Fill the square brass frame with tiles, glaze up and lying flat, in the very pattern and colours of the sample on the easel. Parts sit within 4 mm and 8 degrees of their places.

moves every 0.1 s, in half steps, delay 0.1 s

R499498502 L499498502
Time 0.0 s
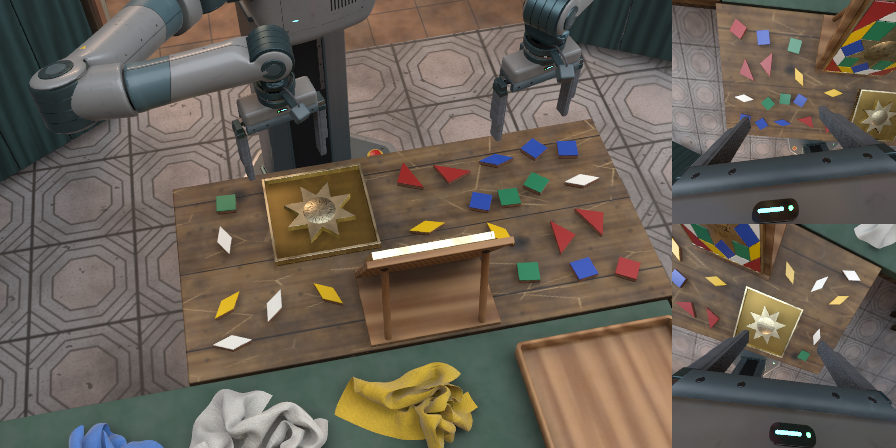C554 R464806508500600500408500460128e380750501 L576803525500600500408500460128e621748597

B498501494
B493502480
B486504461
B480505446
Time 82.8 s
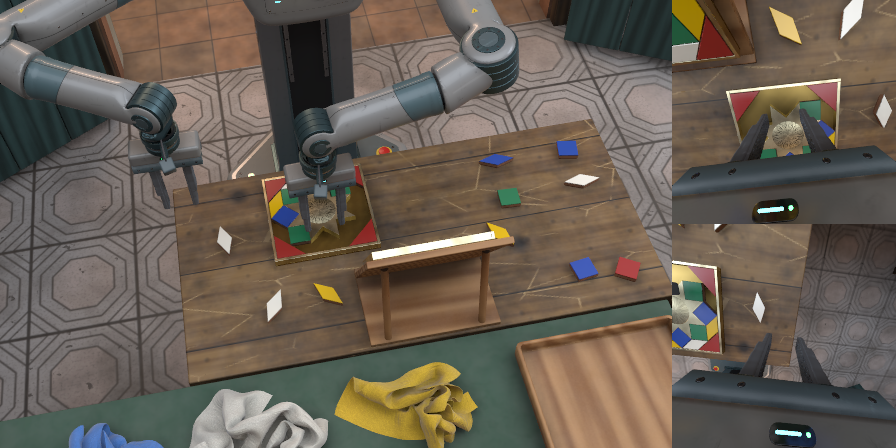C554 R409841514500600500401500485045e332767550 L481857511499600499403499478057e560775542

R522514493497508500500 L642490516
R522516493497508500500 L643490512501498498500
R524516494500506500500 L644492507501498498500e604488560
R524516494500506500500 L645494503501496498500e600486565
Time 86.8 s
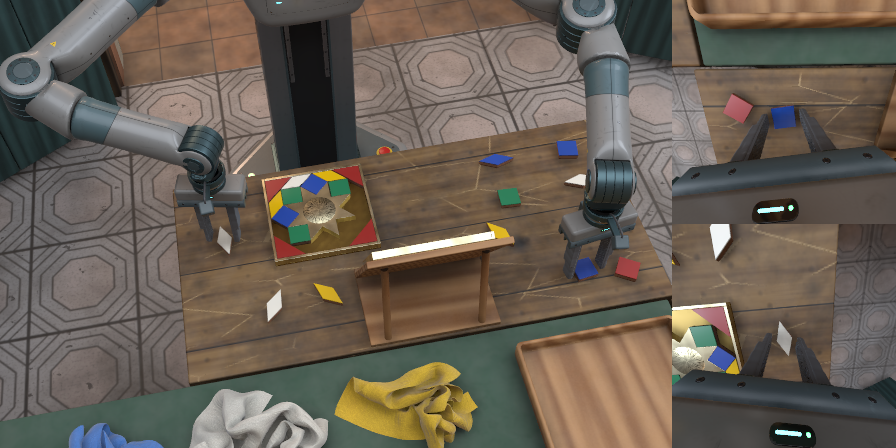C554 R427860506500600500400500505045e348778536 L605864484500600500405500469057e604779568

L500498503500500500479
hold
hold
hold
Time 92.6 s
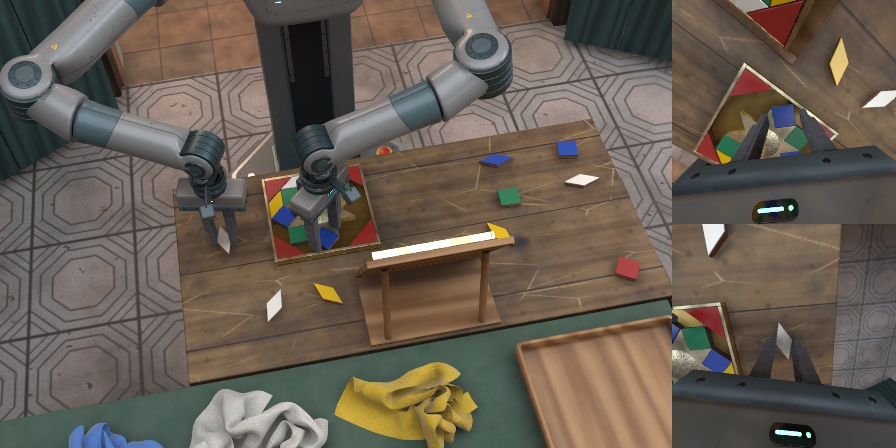C554 R427864507500600500400500505028e349779536 L478862506500600500444500417057e555777541

R546442508500486500500 L571466531500484500500
R553442509500484500500 L603464546499480502500
R542462510 L620472553499482502500
R530484508500494500500 L625484557500484500500
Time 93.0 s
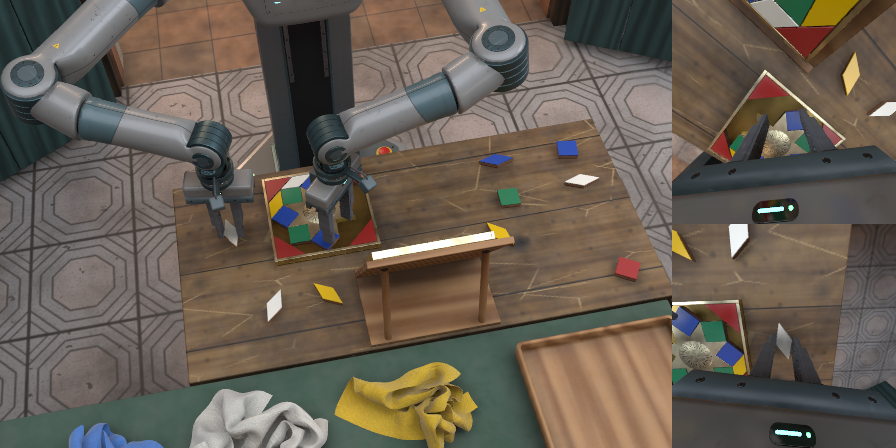C554 R432857507500600500400500499028e353776533 L488858510500600500450500414057e565775544

R522494505500494500500 L625488557501486498500e612482557
R523496504500494500500e523492485 L625490557501486498500
R525494505500494500500e526494485 L626490555501486498500
R525494505 L628492557503484500500
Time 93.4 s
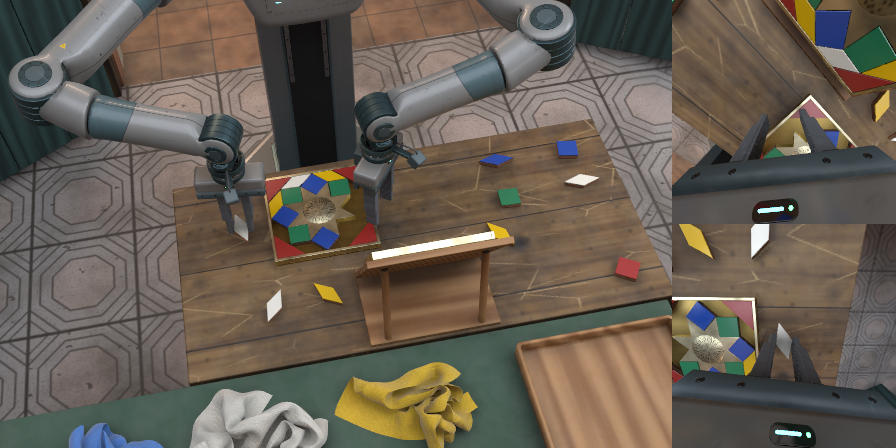C554 R437855508500600500400500495028e356775531 L509855519500600499458499409057e585772553

R526494506500496500500 L628494557503484500500
R525498505500496500500 L627496558501484498500
R525496505500494500500 L627496558501486498500
R525498505500494500500 L625496557501486498500
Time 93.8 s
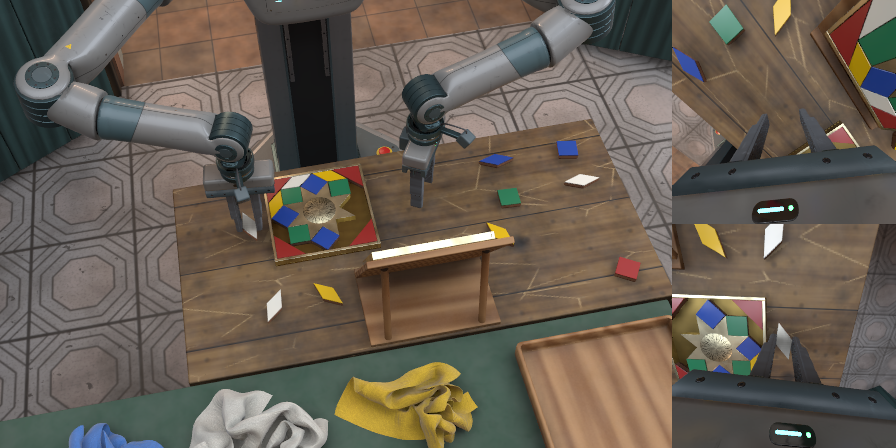C554 R441855508500600500400500493028e360774528 L531854528500600500466500406057e604770568

R525498505498494499500 L626498555500484500500
R523500504 L626498555500484500500
R523500504500496500500 L626500555500484500500
R523500504500494500500 L625500557501486498500e561498616
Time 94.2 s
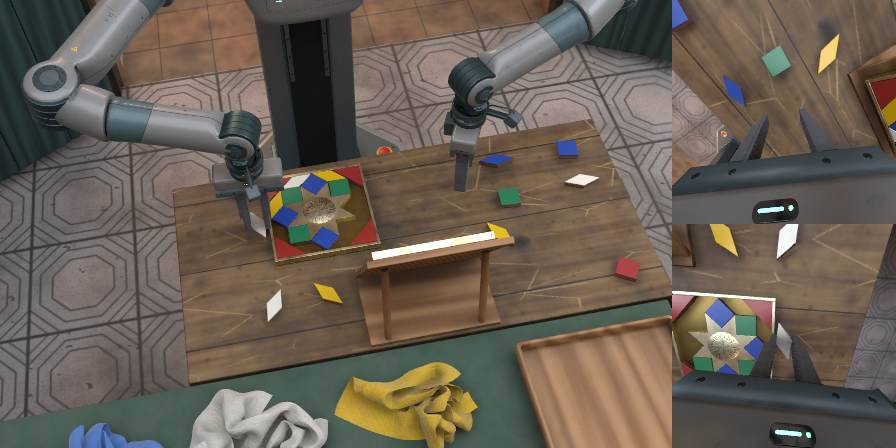C554 R445855509500600500401500490028e363775527 L553854537500600499475499403057e620770588

R523502504500494500500 L625502557501486498500e553496616
R522504505500494500500 L625502557501484498500e546496618
R522504505 L623504556501484498500
R522506505500496500500 L623506556501484498500
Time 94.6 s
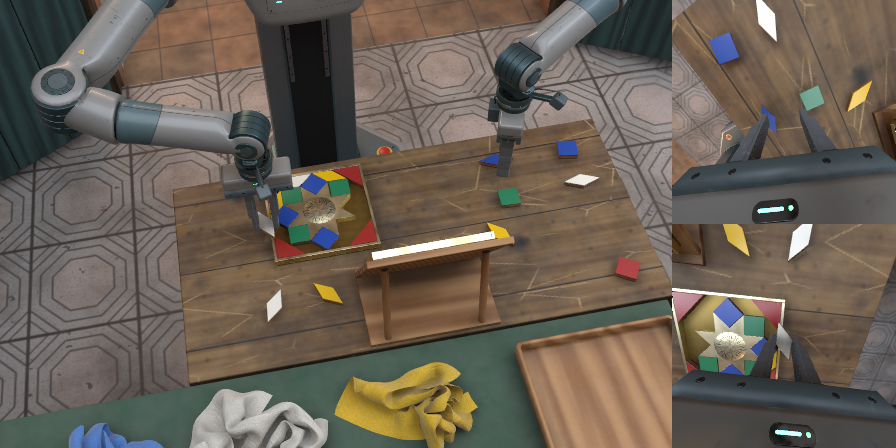C554 R450855509500600500401500486028e367776525 L574855547500600500484500401057e630770609

R520508504500496500500 L623510556501486498500
R520508504498494499500 L618512553500486500500
R517508504 L606516549500486500500
R513506503 L585520539
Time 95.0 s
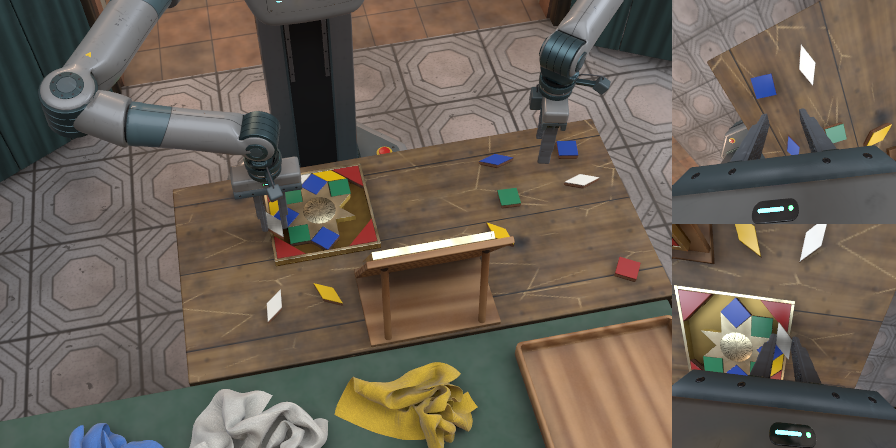C554 R454857510500600500401500484028e371777523 L596856556500600500492500400057e635771630

R507506504500498500500 L562520529500492497500
L534514516
hold
hold
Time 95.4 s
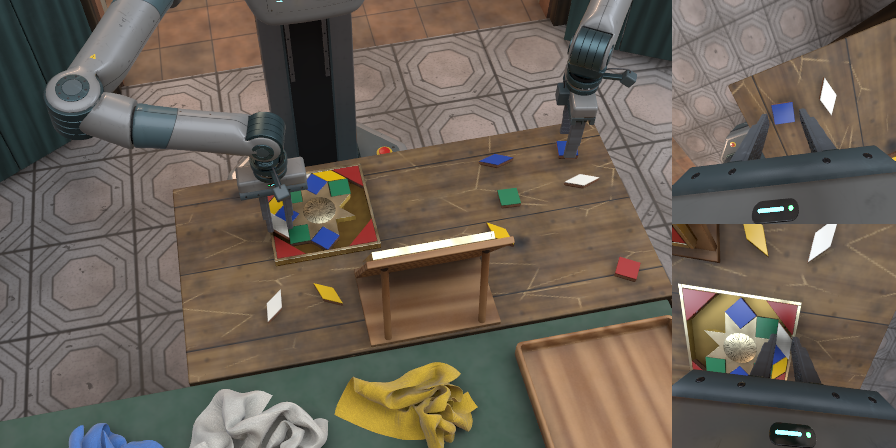C554 R456858510500600500402500482028e372778523 L608860561500600500498500400057e636772640

R499498502
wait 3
R497498500
L494496500
hold
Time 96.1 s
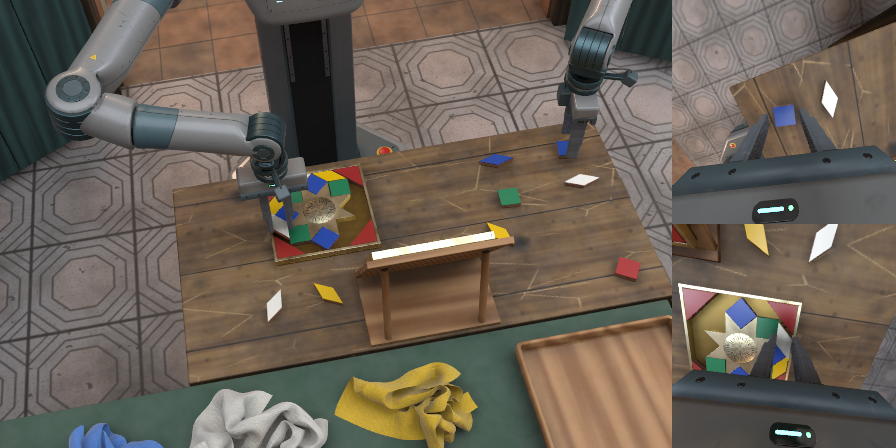C554 R456858510500600500402500482028e373778523 L609860562500600500498500400057e636772640

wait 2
L499498502
hold
R497504500 L499504502
R496512502 L499512502
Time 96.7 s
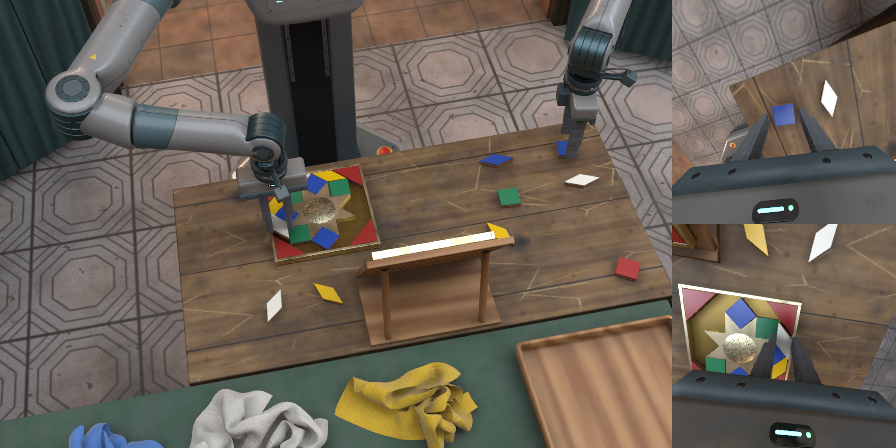C554 R456858510500600500402500482028e373777523 L608860561500600500498500400057e636772640

R496518502 L499518502
R499518502 L500518500
R499514502 L500512500
hold
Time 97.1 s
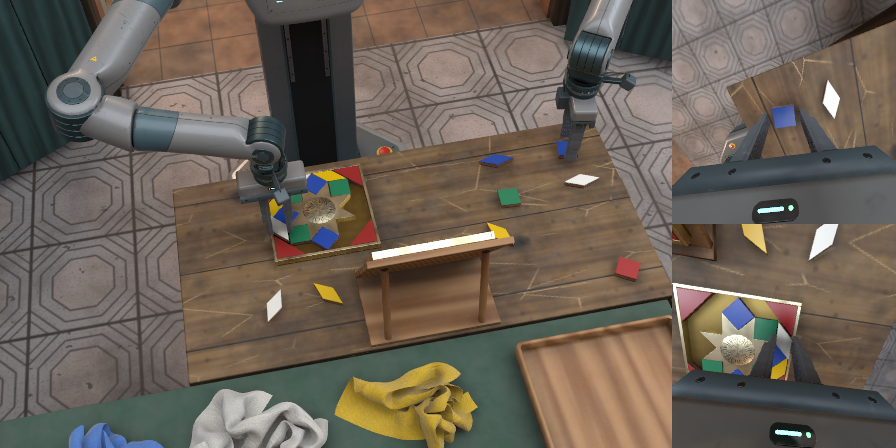C554 R455861510500600500402500482028e373779523 L608863561500600500498500400057e636773639

hold
hold
R499498502500500500517 L496498502500500500479
hold
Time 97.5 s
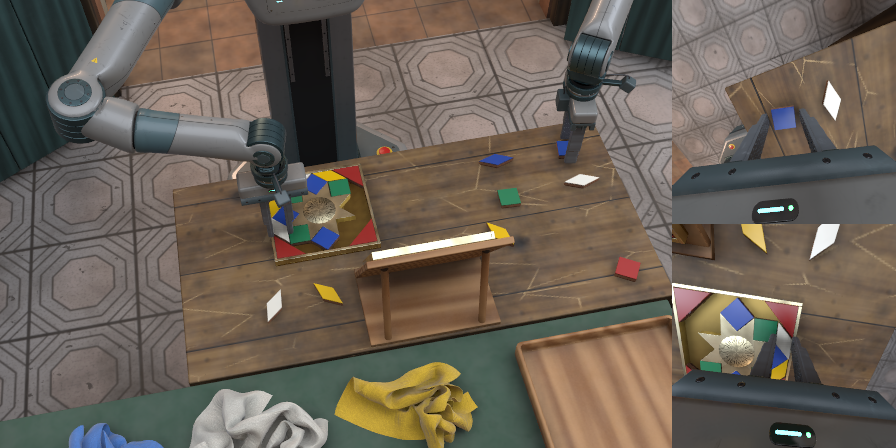C554 R455862510500600500402500482028e373780523 L609864561500600500498500400057e636773639

hold
hold
R498496496 L494492500
R497480466500502500500 L471466494500508500500
R496466436500506500500 L442440485500516500500
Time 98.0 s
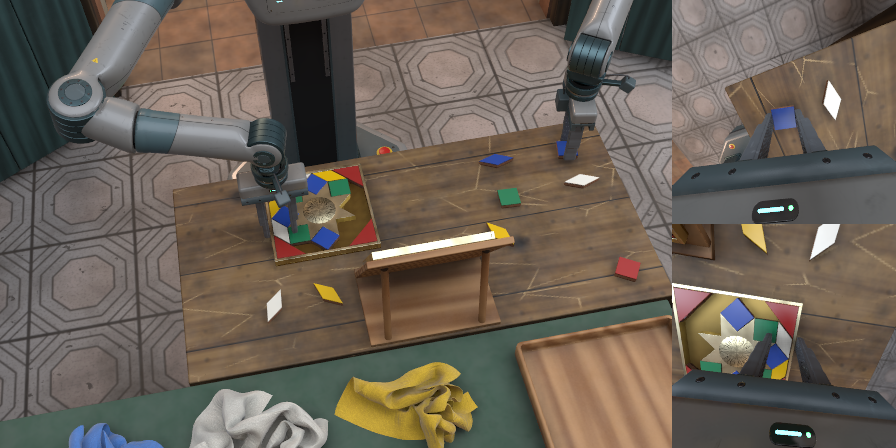C554 R456862510500600500402500482045e373780523 L608864561500600500498500400040e636773639

R494464427e514474493 L407438473500520500500e498482438
R495476438 L381456467500520500500e490484410
R495486451498502499500 L367476462500520500500e483486388
R497492458 L362484461500520500500
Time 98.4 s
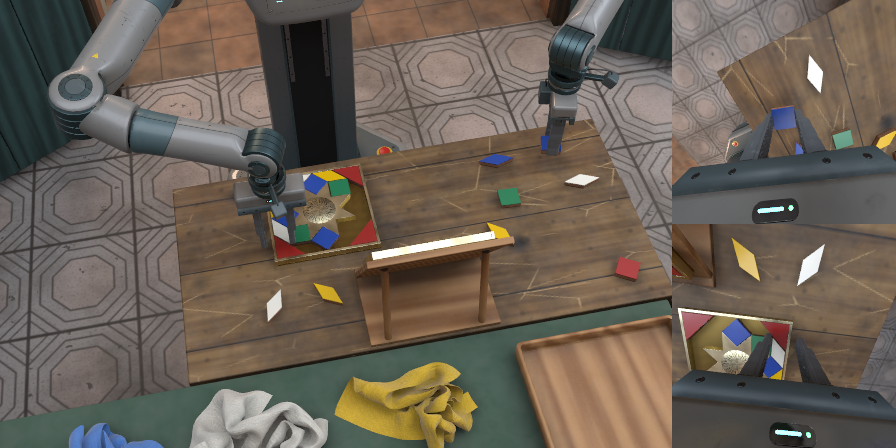C554 R455857499500600500401500485045e374776522 L596855557500600500488500401040e635771631

R497492458498502499500 L361486460502518501500
R498494456 L361488460500518503500
R498496456500502500500 L361490460500518503500e450498365
R497496458 L361492460499520502500e441498366
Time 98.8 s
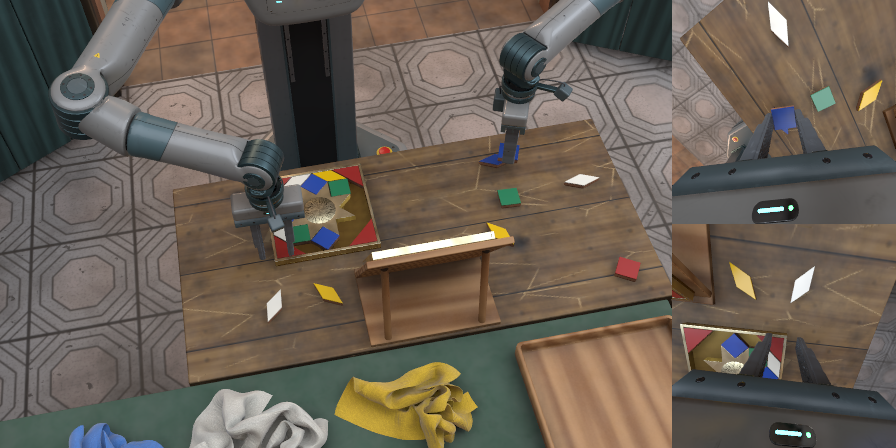C554 R455856492500600500401500486045e376775521 L572853550501600500477501403040e630770610

R498496459500504500500 L361494460500520500500e431498365
R497498458 L361496460500518500500e420498366
R497500458 L361496460499518502500e412500372
R497502458497502500500 L361496460499518502500e407504378
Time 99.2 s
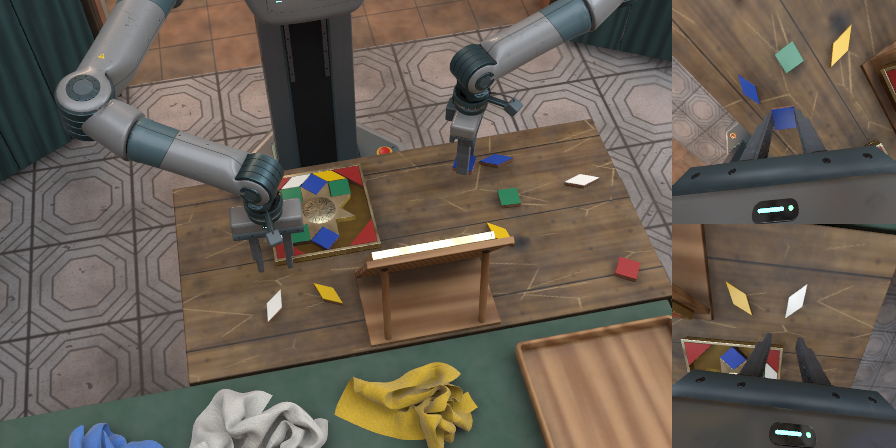C554 R455856484500600501401500487045e379775520 L548852543501600501466501406040e619769586

R498502459 L362500461499518502500e402508387
R498504459 L362502461499518502500e392508392
R498508459500502500500 L364504460499518502500e387506398
R498510459 L364506460499520502500
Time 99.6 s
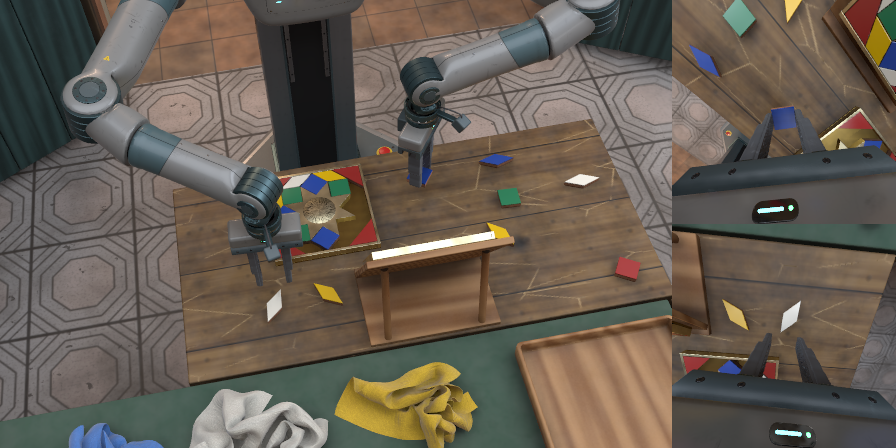C554 R454856476500600500401500488045e382776519 L525853536501600501456501410040e602770566

R500512463500502500500 L369512462499518502500
R499514467 L380518465499516502500
R500514476497502500500 L404522473499512502500
R500510482 L432522481499510502500
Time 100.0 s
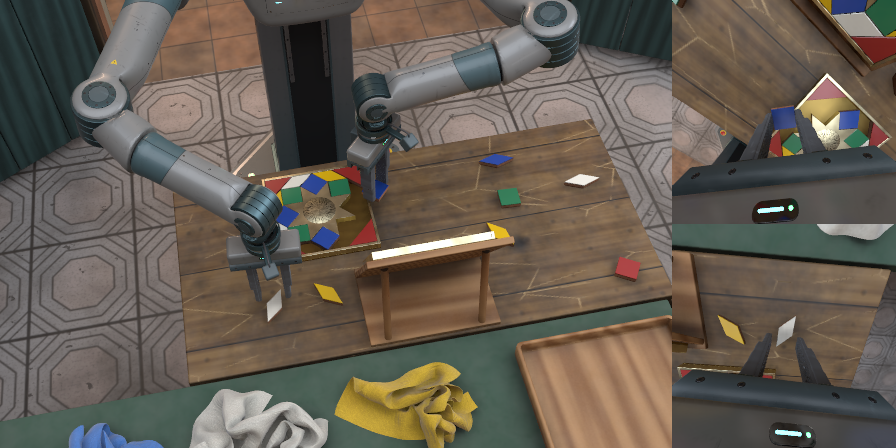C554 R454859470500600501401500489045e386777518 L502855529500600501447501415040e582772551

L462514492
hold
hold
R500498503
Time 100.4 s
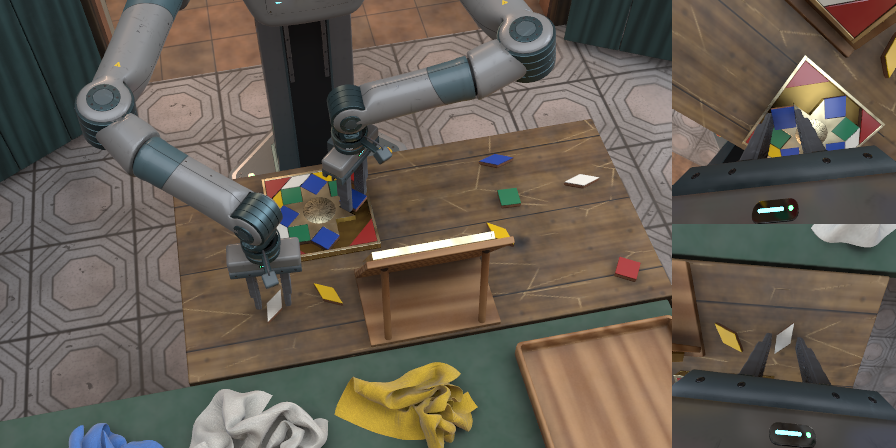C554 R454860467500600500401500490045e387778518 L493858526500600500443500418040e574774547

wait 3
L502498501
L503498503
hold
hold
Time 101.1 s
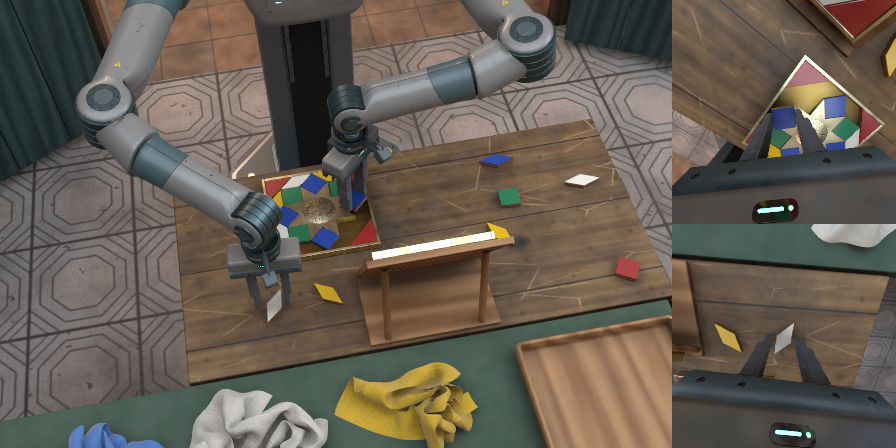C554 R454860467500600500401500490045e387778518 L493858526500600500443500418040e574774547

hold
L502508501
L502516501
L500520503
R503498503 L496516502
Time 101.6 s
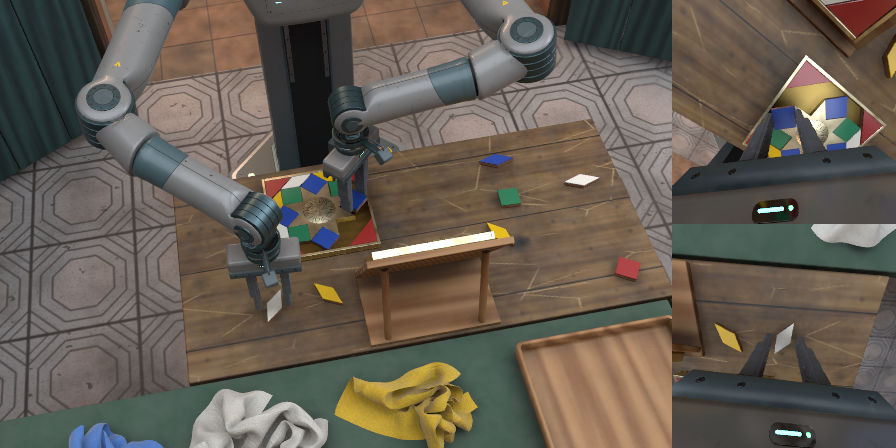C554 R454860467500600500401500490045e387778518 L493859526500600500443500418040e574775547

hold
hold
hold
hold
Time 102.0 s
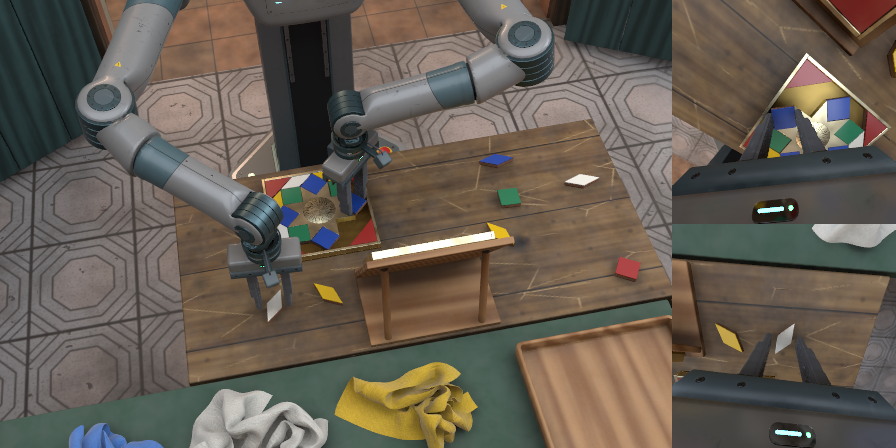C554 R454860467500600500401500490045e387778518 L493861526500600500443500418040e574777547

L500500503500500500517
hold
hold
L502498501
L521488503498496499500
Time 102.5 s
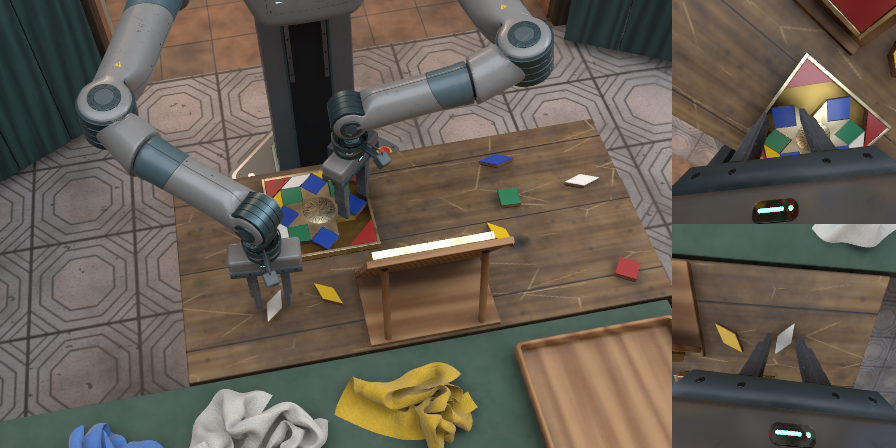C554 R454860467500600500401500490045e387778518 L493862526500600500443500418057e573777547

L557472504498488499500
L593462506500478500500
R500496503 L618464506500470500500e599470556
L630474508500466500500
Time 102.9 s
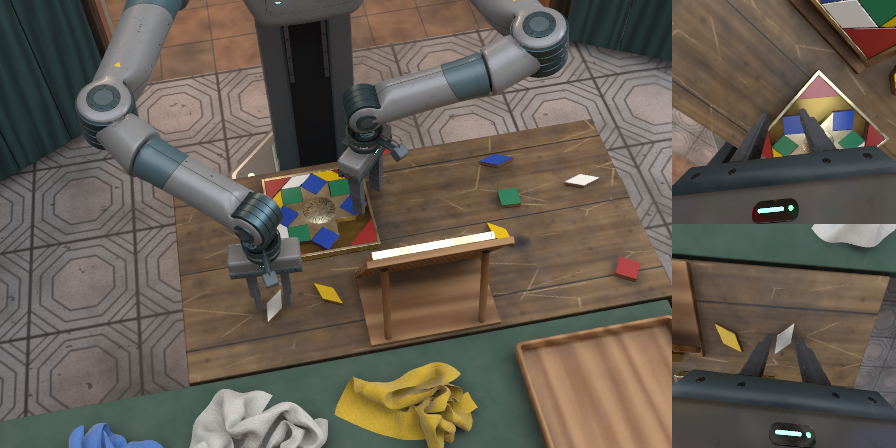C554 R454861467500600500401500490045e387779518 L503857527500600500450500413057e580775550

L634482509500466500500
L634486509500466500500
L635490508500466500500
L635494508501464498500
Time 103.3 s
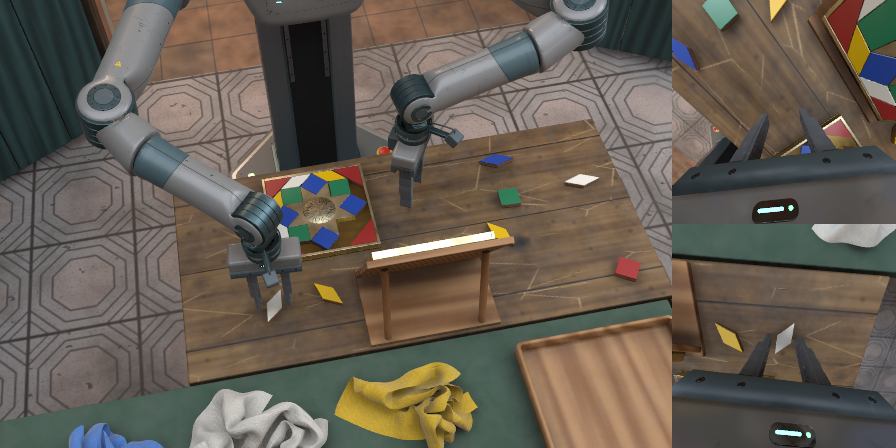C554 R454860467500600500401500490045e387778518 L526854528500600500469499405057e599771563

L635498508501464498500
L634502509501464498500e570496584
L634506509500466500500
L630512508500466500500
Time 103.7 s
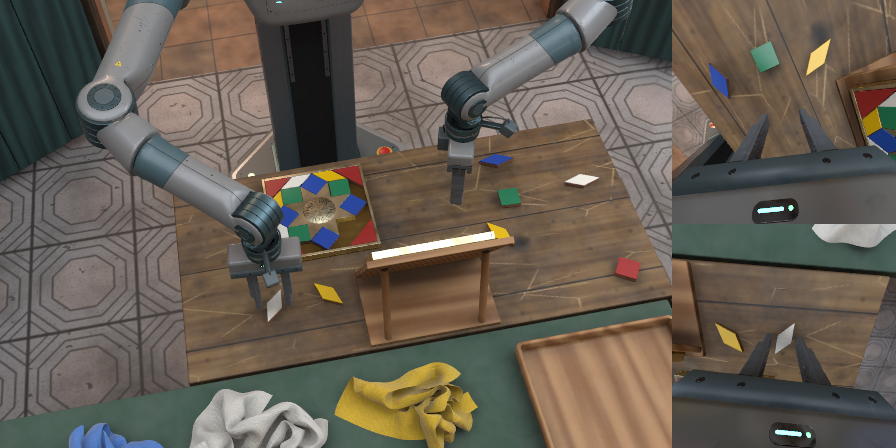C554 R454860467500600500401500490045e387778518 L549855529500600500490500401057e613771578

L621518506500468500500
L603524506500472497500
L578524504500480497500
L550520503500488497500
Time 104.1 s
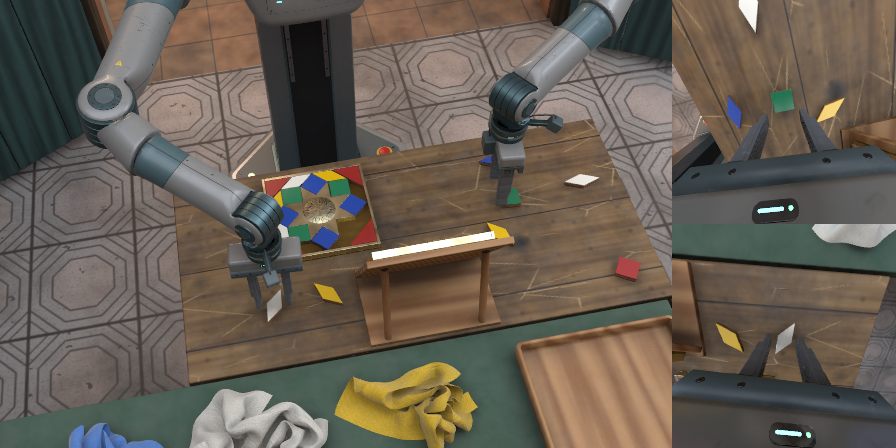C554 R454860467500600500401500490045e387778518 L569858530500600500508500400057e623772592

hold
hold
hold
R499498502
hold
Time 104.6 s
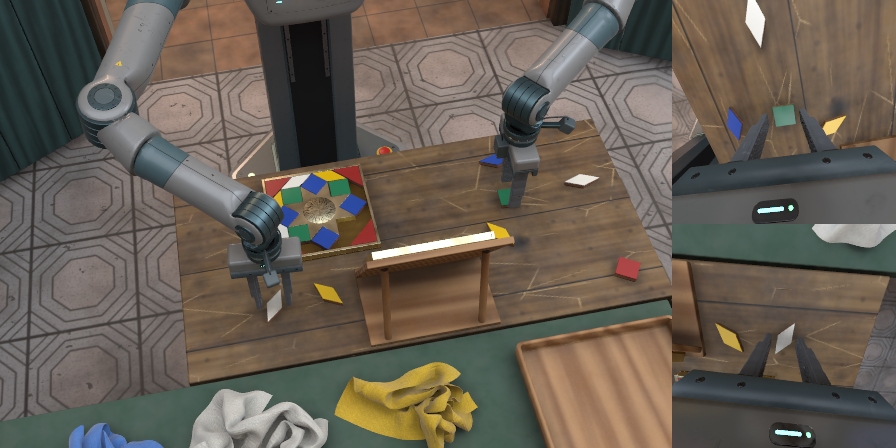C554 R454860467500600500401500490045e387778518 L574860530500600500512500401057e624773596

L499498502
hold
L497498500
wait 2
L499512502499498502500
L499522502
L499524502
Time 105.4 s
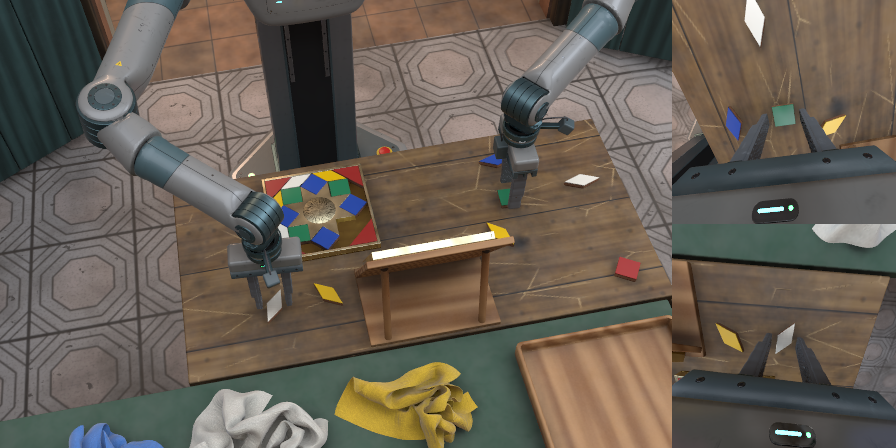C554 R454860467500600500401500490045e387778518 L574861530500600500512500401057e624774595

hold
hold
hold
hold
L497498503500500500479
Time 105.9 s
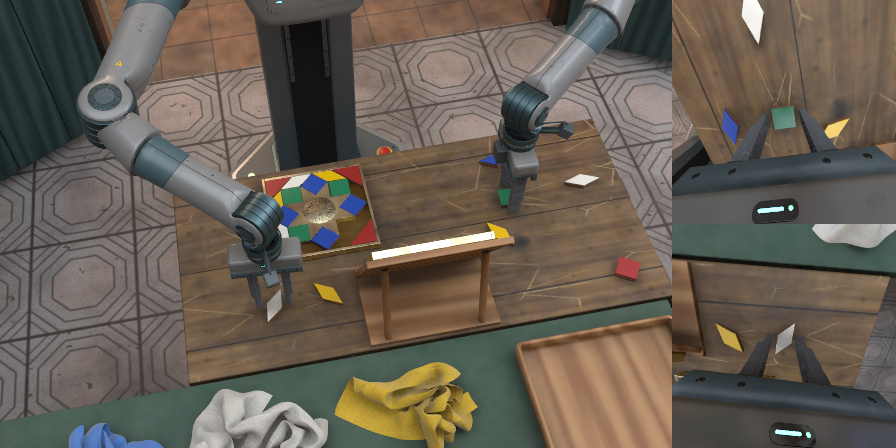C554 R454860467500600500401500490045e387778518 L574864530500600500512500401057e624775595

hold
hold
hold
L486480498e493486486
L463450494500498500500
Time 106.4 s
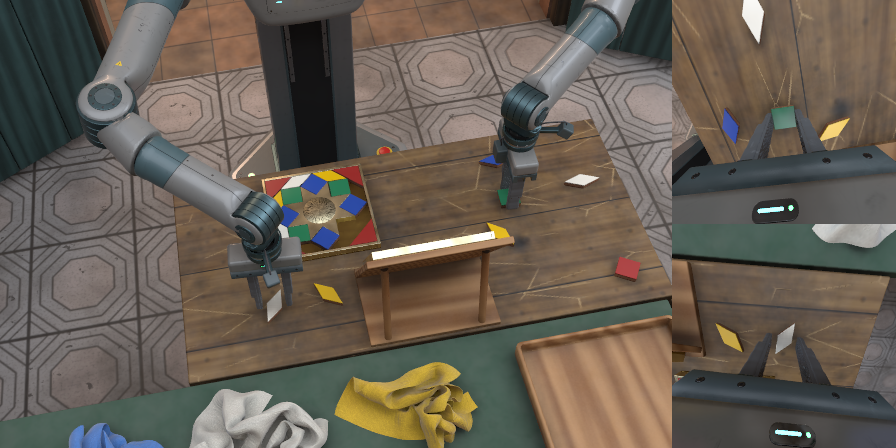C554 R454860467500600500401500490045e387778518 L574864530500600500512500401040e624775596

L429434487500496500500
L402444482
L383466479501496498500
L376478476e436492406
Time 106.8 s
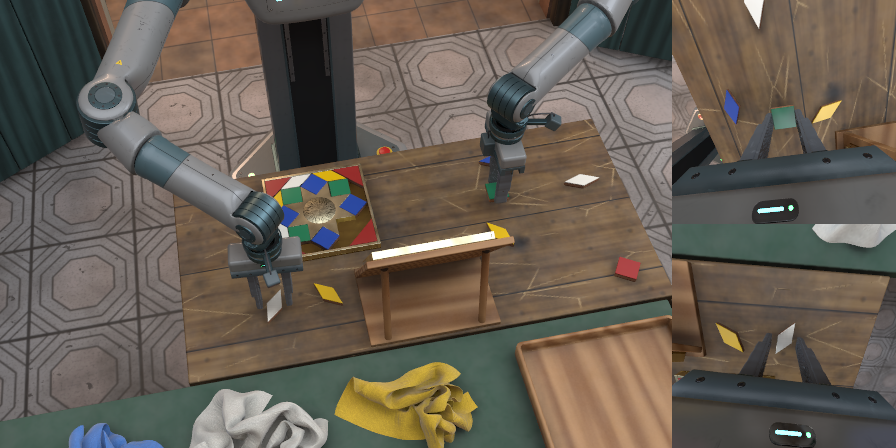C554 R454860467500600500401500490045e387778518 L564856528500600500514500401040e621771590

L373484476e429494405
L373486476e425494409
L374490479499498502500e419500413
L372492477
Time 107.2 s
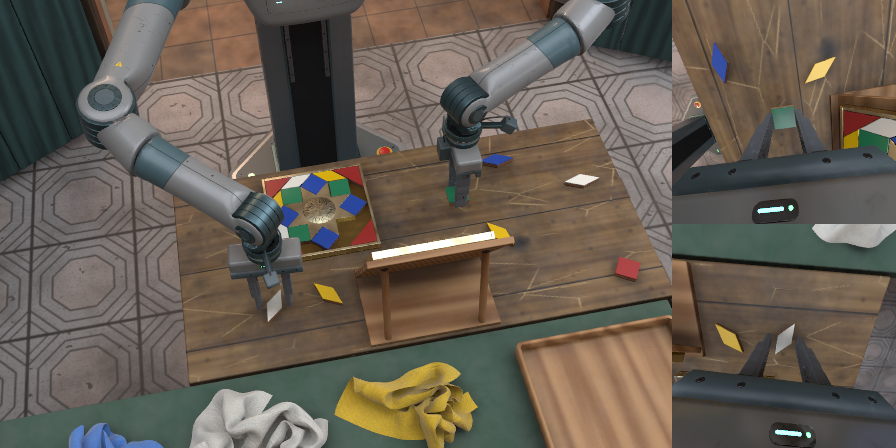C554 R454861467500600500401500490045e387779518 L543853523501600500515500401040e610770574

L373496476
L373498476500498500500
L375502477
L375506477
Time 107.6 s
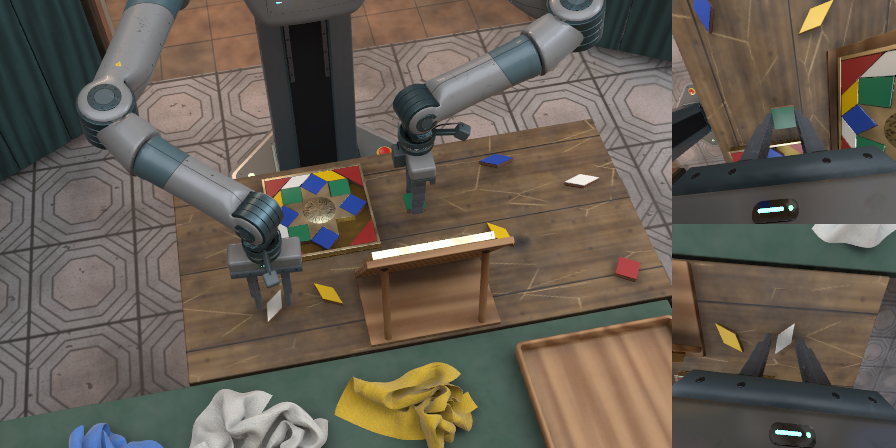C554 R454860467500600500401500490045e387779518 L521852519500600500516500401040e595770560

L379512478499498502500
L386518479e402518448
L404520483e415514458
L427522487
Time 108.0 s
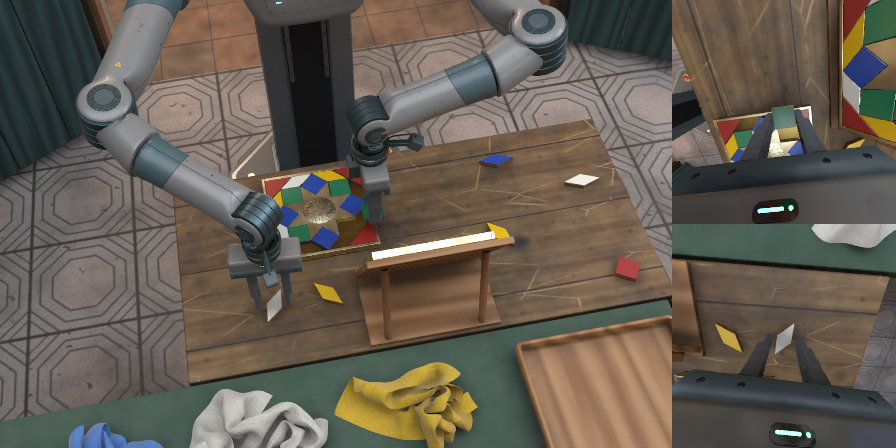C554 R454860467500600500401500490045e387778518 L501854515501600501518501402040e577773549

L454518492
L477510496
hold
hold
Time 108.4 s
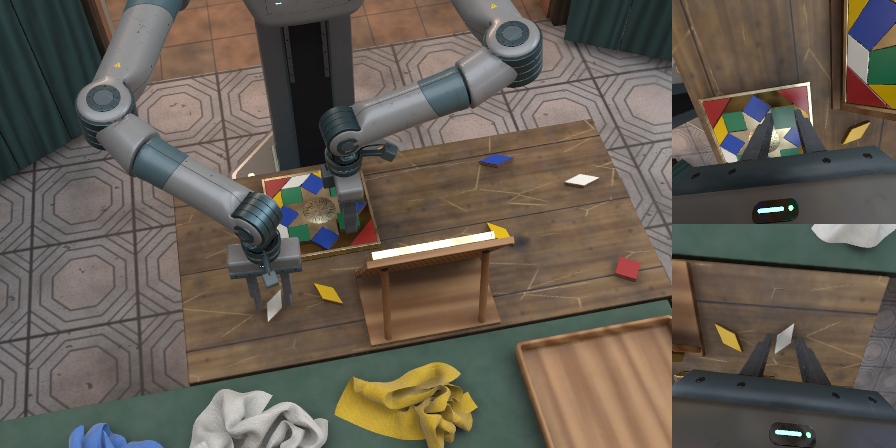C554 R454860467500600500401500490045e387779518 L490858513500600501518500402040e568775545

hold
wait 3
L502498504
hold
hold
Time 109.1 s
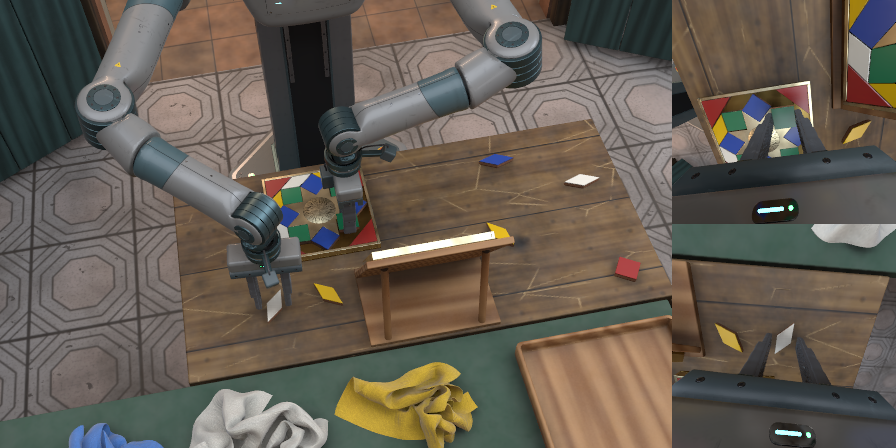C554 R454860467500600500401500490045e387779518 L490858513500600500518500402040e568775545

hold
R500506503 L502508501
R500516503500502500500 L503516503500498500500
R500520503 L500520503
R499516502 L499514504
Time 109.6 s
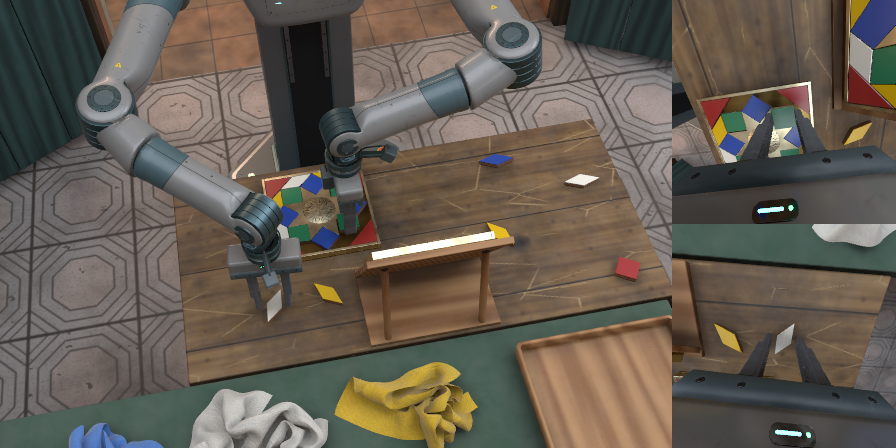C554 R454862467500600500401500490045e387779518 L490859513500600500518500402040e568776545

R500508503 L497508503
hold
hold
R502498501
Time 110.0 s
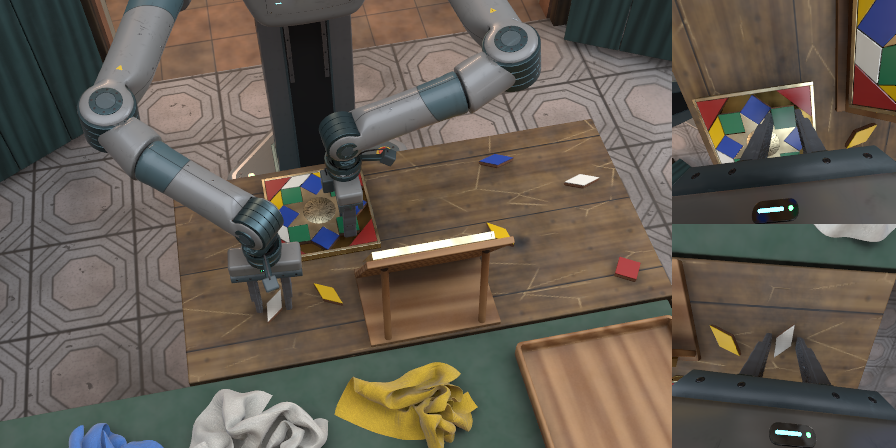C554 R454864467500600500400500491045e387781518 L490862513500600500519500402040e567777545

hold
R502498501500500500479 L500498503500500500510
L500498503500500500507
hold
hold
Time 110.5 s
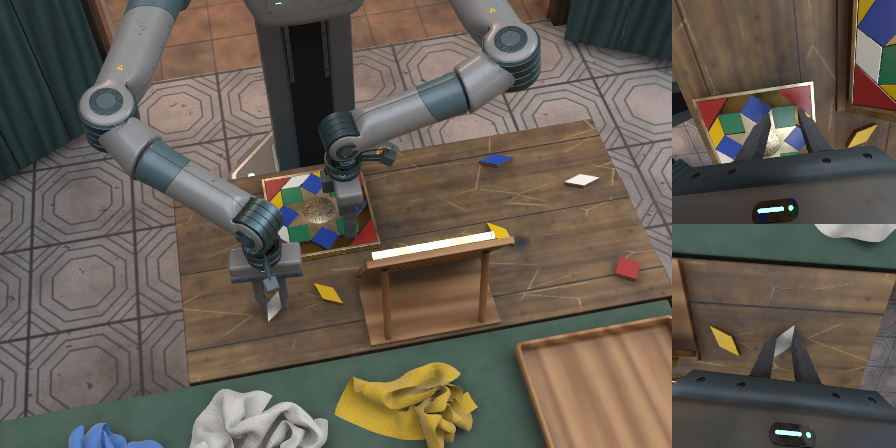C554 R454864467500600500400500491028e388781518 L490862513500600500519500402049e567777545

R503492505 L507494504
R517466520500508500500 L536480510500492500500
R533440539500516500500 L572466517500484500500
R542440546500520500500 L605464524500482500500
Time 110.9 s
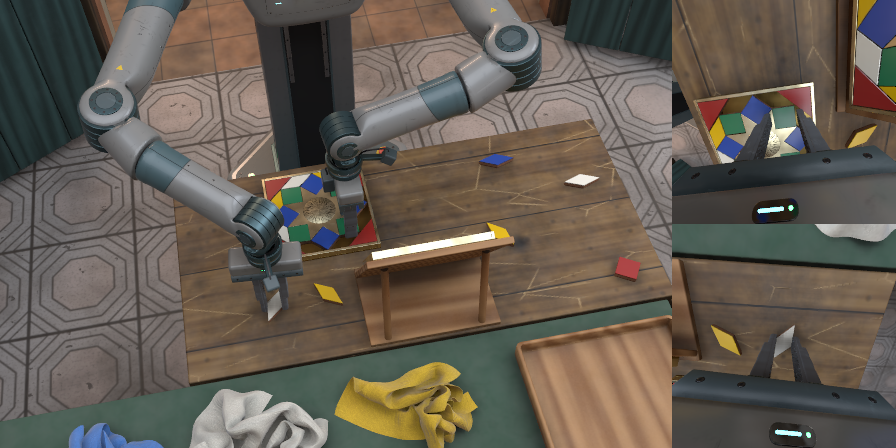C554 R455863468500600500400500492028e388780518 L491861514500600501519501402047e569777545

R542458546500522500500 L623472529499486502500
R537480542500520500500 L629482531500490500500
R533488539500520500500 L630488530500492500500
R531490537500520500500 L630490530501492498500e599486572
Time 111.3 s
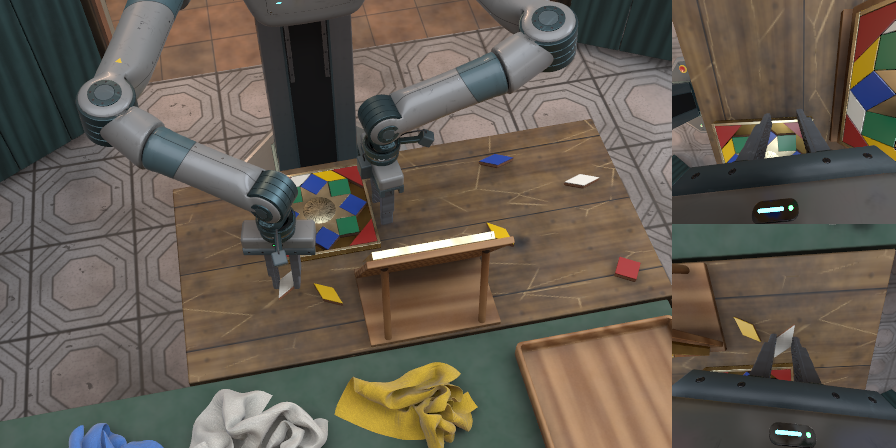C554 R462855475500600499400500504028e388776518 L511856518500600500528500404047e586773554

R531492537501520498500e520494496 L629490531501492498500
R534492537501520498500 L629490531501492498500
R534492537501520498500 L629492531501492498500
R533496539502520501500 L629496531500492500500
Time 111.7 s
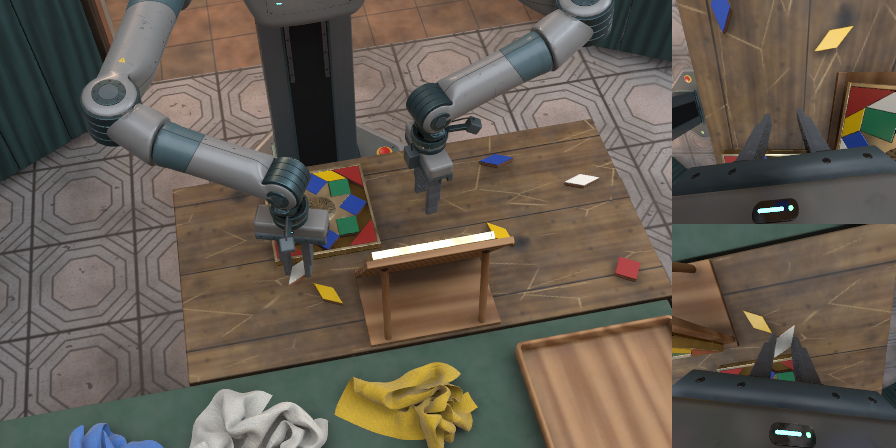C554 R467854481500600499401500516028e391775517 L533854522500600500533500405047e603770567

R533498539502520501500 L630498530500490500500
R533496539500520500500 L628498528500490500500
R533496539500520500500 L627498530501490498500
R530498539500520500500 L627500530501492498500
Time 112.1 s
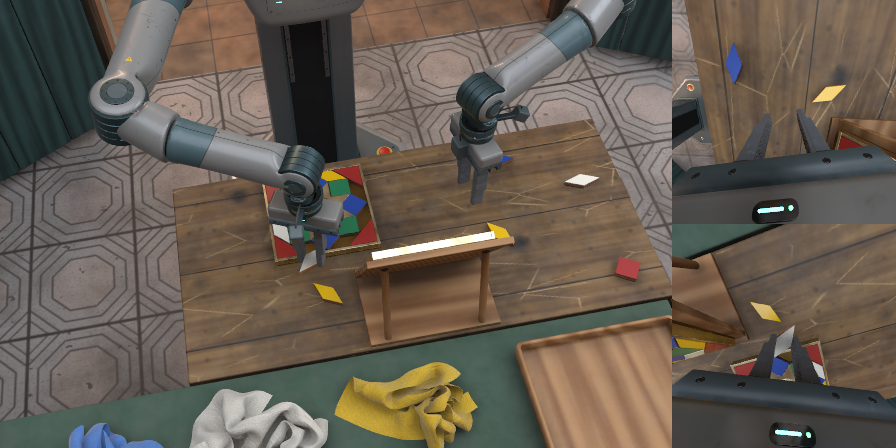C554 R473853487500600500404500528028e394775517 L555854527499600500538500407047e617771584

R531500537501520498500 L627500530501492498500
R531504537501520498500 L629502531500492497500e544498587
R531504537501520498500 L627504530500492497500e536496581
R531506537500520500500 L627506530498492499500e530496576
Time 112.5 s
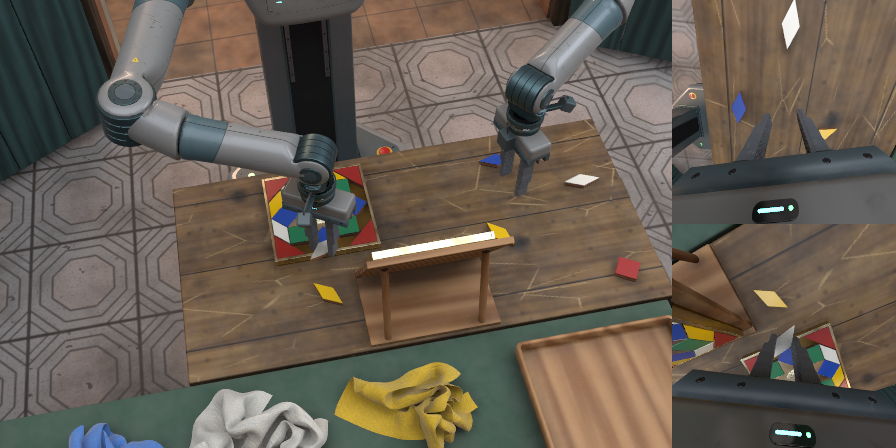C554 R479854493500600500408500539028e398775516 L577854532499600500542500409047e627771600

R530508536500520500500 L626508529500492500500
R528514535500520500500 L620512529500492500500
R527516533500518500500 L610518526501492498500
R521516528500514500500 L585520520500494497500
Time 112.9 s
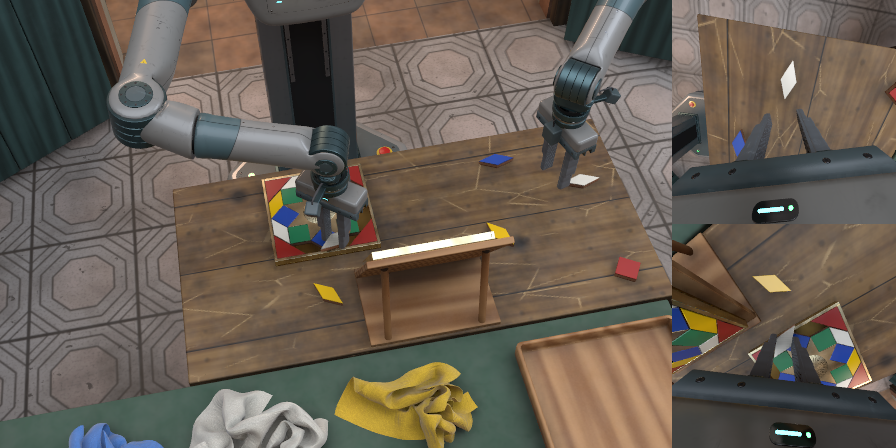C554 R485855499500600500413500550028e402776516 L599856537499600500547500411047e632771614

R516512521498510499500 L561520515500496497500
L533514510
R502502507
R499498502500502500500
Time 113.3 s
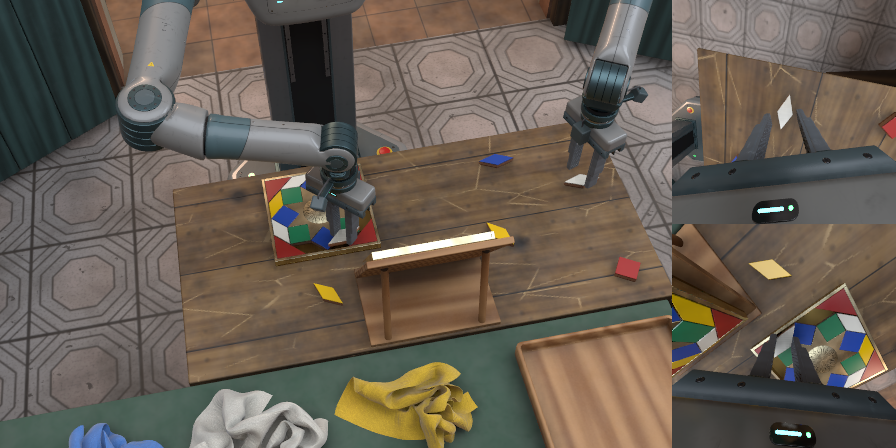C554 R488858503500600500417500556028e405778516 L612860540500600500549500413047e633772620

R499498502
hold
L499496502
hold
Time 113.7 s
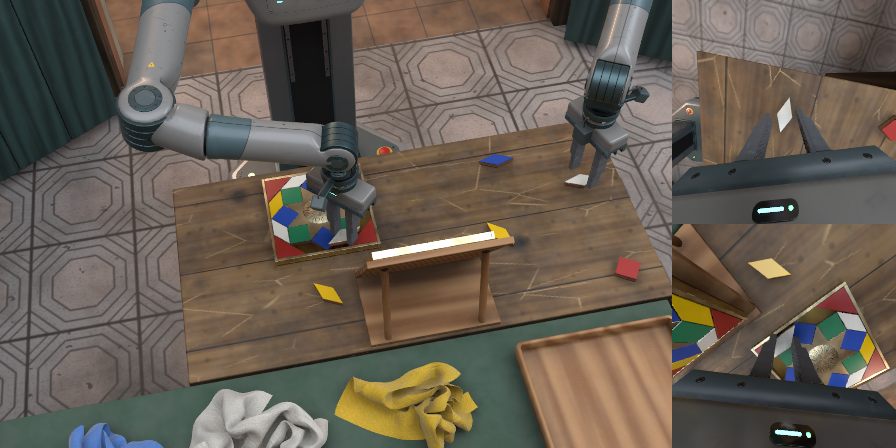C554 R488858503500600500418500557028e405778516 L613860540500600500549500413047e633772620

R496498502
hold
hold
hold
